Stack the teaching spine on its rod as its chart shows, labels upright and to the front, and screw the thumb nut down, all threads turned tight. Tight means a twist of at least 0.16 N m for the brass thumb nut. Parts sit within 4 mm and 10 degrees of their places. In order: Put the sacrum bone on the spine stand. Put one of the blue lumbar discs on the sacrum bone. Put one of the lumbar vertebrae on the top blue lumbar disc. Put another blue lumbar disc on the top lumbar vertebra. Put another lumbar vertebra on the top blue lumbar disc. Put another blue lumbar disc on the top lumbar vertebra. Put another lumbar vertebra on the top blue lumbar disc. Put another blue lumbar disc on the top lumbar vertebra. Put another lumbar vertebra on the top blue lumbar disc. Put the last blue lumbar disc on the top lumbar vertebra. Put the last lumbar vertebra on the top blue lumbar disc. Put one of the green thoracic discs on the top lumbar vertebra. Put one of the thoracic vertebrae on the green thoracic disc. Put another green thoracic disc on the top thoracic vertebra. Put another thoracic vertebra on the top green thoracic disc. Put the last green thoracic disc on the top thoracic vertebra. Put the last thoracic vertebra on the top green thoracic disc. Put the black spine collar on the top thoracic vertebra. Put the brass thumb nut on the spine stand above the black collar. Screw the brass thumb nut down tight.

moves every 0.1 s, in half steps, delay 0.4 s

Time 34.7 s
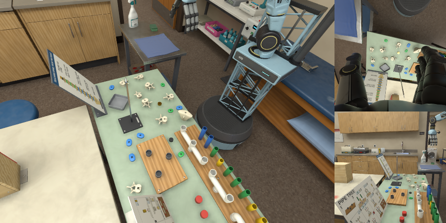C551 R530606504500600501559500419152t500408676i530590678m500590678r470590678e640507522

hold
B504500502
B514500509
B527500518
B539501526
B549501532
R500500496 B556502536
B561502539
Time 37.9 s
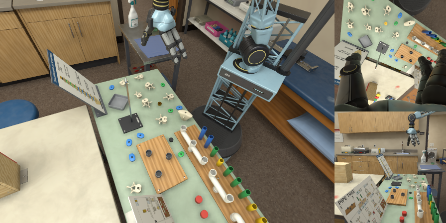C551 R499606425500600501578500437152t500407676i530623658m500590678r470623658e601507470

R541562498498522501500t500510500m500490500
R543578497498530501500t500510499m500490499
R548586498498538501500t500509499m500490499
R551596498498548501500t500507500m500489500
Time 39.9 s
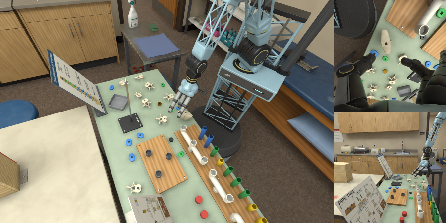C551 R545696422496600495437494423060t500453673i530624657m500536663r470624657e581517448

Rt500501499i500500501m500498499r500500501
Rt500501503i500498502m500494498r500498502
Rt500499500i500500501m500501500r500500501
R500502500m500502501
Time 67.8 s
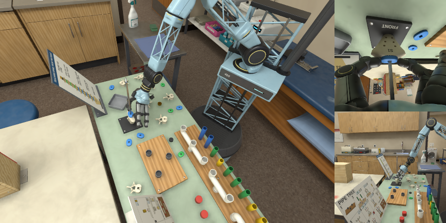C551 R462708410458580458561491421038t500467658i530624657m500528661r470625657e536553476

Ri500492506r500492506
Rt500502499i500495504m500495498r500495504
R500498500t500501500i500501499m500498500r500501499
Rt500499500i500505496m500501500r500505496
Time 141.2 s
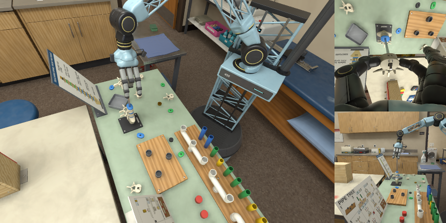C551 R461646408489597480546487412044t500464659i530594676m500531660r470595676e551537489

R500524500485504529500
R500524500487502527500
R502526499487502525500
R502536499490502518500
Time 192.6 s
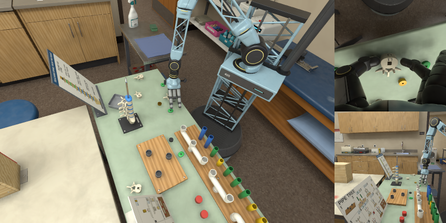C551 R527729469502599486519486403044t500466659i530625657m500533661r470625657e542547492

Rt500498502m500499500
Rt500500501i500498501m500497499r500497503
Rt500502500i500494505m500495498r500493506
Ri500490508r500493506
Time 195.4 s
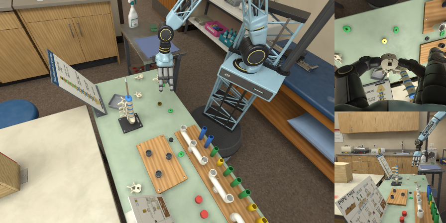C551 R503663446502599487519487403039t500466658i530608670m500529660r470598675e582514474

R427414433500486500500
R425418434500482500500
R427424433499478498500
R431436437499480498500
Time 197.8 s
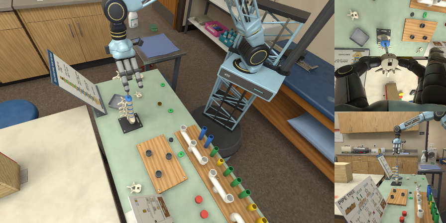C551 R462634409506599488547487413039t500466658i530608670m500529661r470598675e559530460

R500530500498500501500
R500528500491500513500
R502528499486502526500
R504526502483504532500
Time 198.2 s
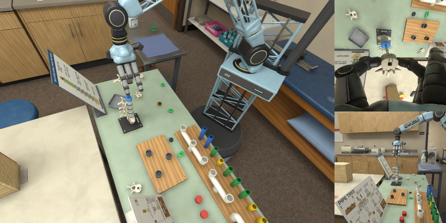C551 R462640409506599488547486413039t500466658i530608670m500529661r470598675e557531460

R503528501483504532500
R501530502483504532500
R501528502481504533500
R501526502480504532500
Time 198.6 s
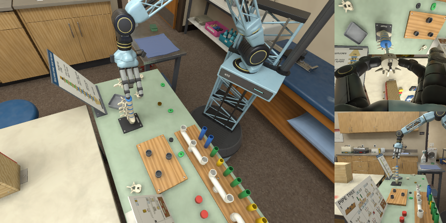C551 R462647408488597478548486414039t500466658i530608670m500529661r470598675e562527464

R501526502482502531500
R501528502484502527500
R501530502488502522500
R500540500491502513500
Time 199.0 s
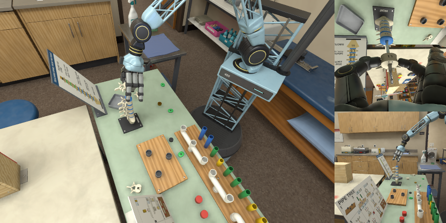C551 R461652408469589468549486414039t500466658i530608670m500528661r470598675e567523471

R500550500
R500546500
R500536500
R500522500
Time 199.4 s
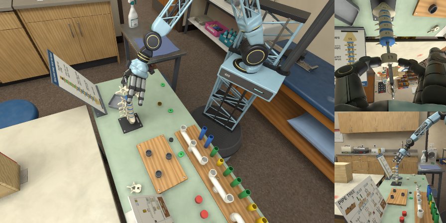C551 R461661408455580461550486414039t500466658i530608670m500528661r470598675e563525480

R500512500
hold
hold
hold
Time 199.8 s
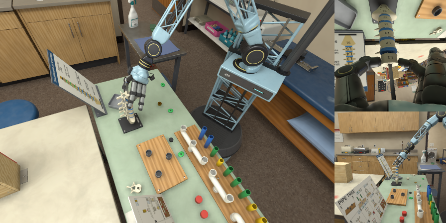C551 R461668408455580460550486415039t500466658i530608670m500528661r470598675e558530482

Rt500502499m500497499
Rt500499500m500499500
Rm500501500
Rt500499500
Rt500499500m500501500
Rt500498500m500501500
Rt500494504i500501499m500505500r500502499
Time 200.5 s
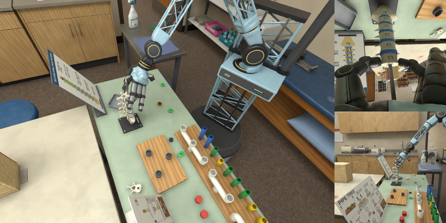C551 R461668408455580461550486415041t500465658i530608670m500529661r470598675e558530482

Rt500492509i500508494m500510506r500514492
Rt500494508i500512490m500508506r500516491
R504498502t500498504i500511492r500514491
R505494504t500501499i500510492r500508494
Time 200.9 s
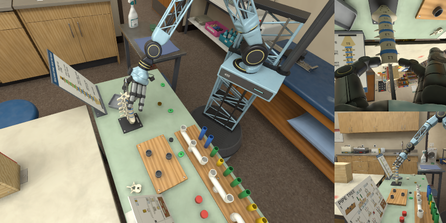C551 R461668408455580460550486415045t500463658i530608670m500531661r470598675e558530482

R509488506r500505496
R514484510t500502498i500504497r500505496
R522474519r500512490
R528468529t500503497i500501499m500498497r500511491
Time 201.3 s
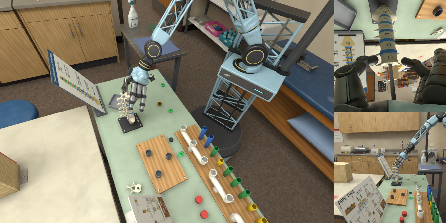C551 R461668408455580461550486415059t500457666i530619662m500539667r470613667e558529482

R535480544501504494500t500505494m500495493
R539500558504510488500t500504494
R540518570506518480500m500495496
R540532579503526472500t500501498m500496498e521482473
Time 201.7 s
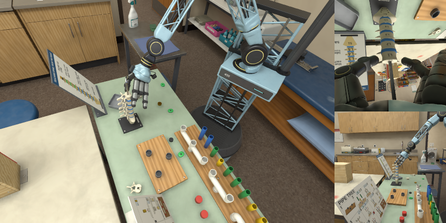C551 R465663412455580461550486415057t500459664i530623659m500539667r470619662e564525486

R541542587502532466500t500501500e511488469
R542548592502538463500t500502501m500498500e502496470
R541550590502544463500t500501502m500500501
R539550587504548465500i500501499m500497499r500499501
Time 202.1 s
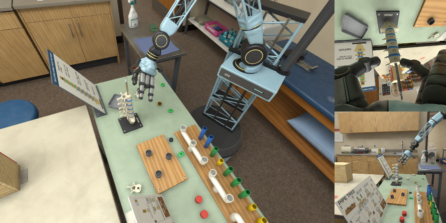C551 R474664425460586467539483410046t500464658i530623659m500534660r470625657e571521485

R538552585507550467500t500499500i500502498m500499500r500499500
R539554587510554470500t500502500
R539554587513560475500t500502499i500503497m500501500r500500499
R539556587515562479500m500501500r500505496
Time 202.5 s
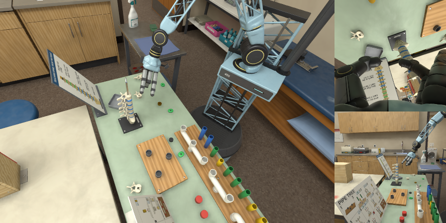C551 R484676447477595478501477403043t500465658i530623659m500531660r470625657e570521480

R539558587510562486500r500505496
R541562590503560493500
R541562595498556497500r500503497
R541562590498550497500r500501499
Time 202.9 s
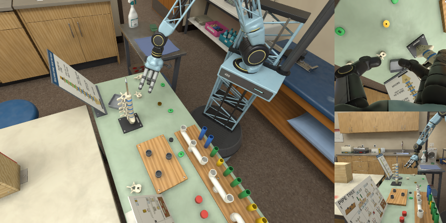C551 R492686464487599490461486409041t500466658i530622659m500530660r470620661e565524471

R537558581498544497500i500504496
R534554573496536498500
R529550564497528499500
R525546555500522500500
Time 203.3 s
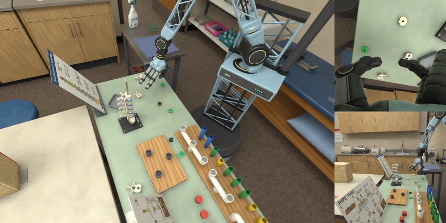C551 R501699483490599495425489434041t500467658i530622659m500531660r470624657e559529478

R517540539500512500500
R511534529500506500500
R508520516
R502506503
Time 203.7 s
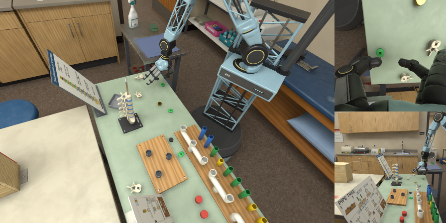C551 R508712500490599496410490457041t500467658i530622659m500531660r470625657e553535491

hold
hold
hold
hold
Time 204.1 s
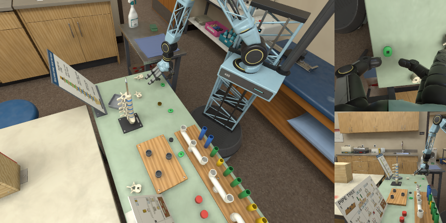C551 R510717503490599496409490460041t500467658i530622659m500531660r470625657e551539497

R502516499
R503534501
R503542501
R502540499
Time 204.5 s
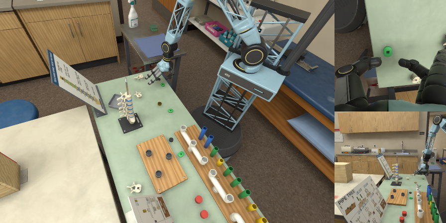C551 R510717503490599496409490460041t500467658i530622659m500531660r470625657e551539496

R502534499
R500528500
R499518498
R499512498t500502500i500503498m500498500
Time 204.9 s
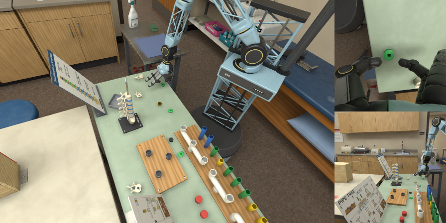C551 R510725503491599496409490459041t500467658i530622659m500531660r470625657e546545501

R500508500t500506500m500495500
R501506502
Rm500495500
Rm500495500
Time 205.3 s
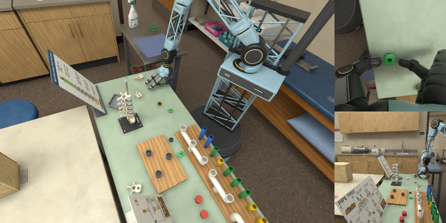C551 R510730503491599496409490459040t500467658i530623659m500531660r470625657e543549503

R497502499t500502501m500495500
Rt500502501m500495500
Rt500503500m500495500
Rt500499500m500499500
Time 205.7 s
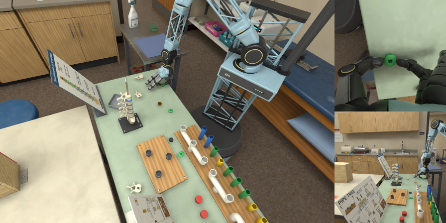C551 R510730503491599496409490459029t500472657i530625657m500525660r470625657e543549503

Rt500500499i500498502m500497499r500498502
Rt500501499i500493506m500496498r500494505
Rr500493506
Rt500503500i500492506m500495498r500492506
Ri500492506r500492506
Ri500492506m500496499r500492506
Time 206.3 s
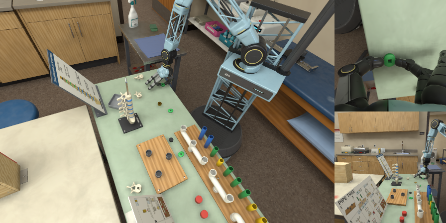C551 R510730503490599496409490459025t500473657i530623658m500521660r470623658e543549503

R500500500i500492505r500492505
R500494500i500492505r500492505
R500488500i500492505r500493504
R500478500t500504499i500492505m500495498r500493504
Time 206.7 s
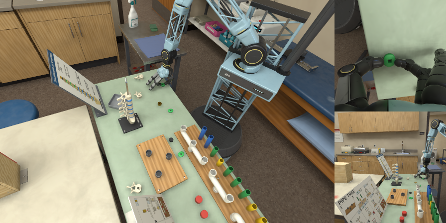C551 R510730503490599496409490459024t500473657i530614665m500520659r470615665e543549503

R499470498
R494456490
R487444480r500497501
R479430466e530450424
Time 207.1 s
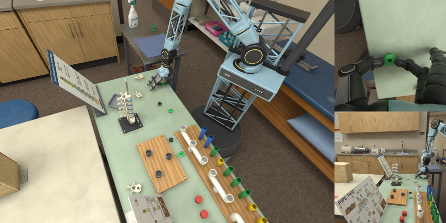C551 R510728503490599496409490460023t500474657i530604672m500520660r470605671e545547502

R469420455e536448408
R460408445500498500500e545446403
R459402439
R456400435e554454428
